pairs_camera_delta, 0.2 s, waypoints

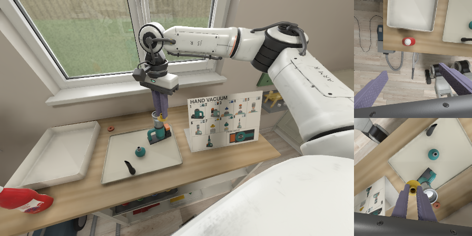R -61 -17 480, 0 73 68, -86 -35 38, 18. L -455 115 166, 0 73 68, 88 -32 35, 128. Base. Head -28 43. Camera 1207, 0 -73 -68

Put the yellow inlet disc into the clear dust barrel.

R: position x=-24 y=-41 z=+19 rotation rx=+0.2 ry=+0.0 rz=+0.0 grip=-2 | L: position x=+0 y=+0 z=+0 | base forward=+0 left=+0 turn_left=+0.0
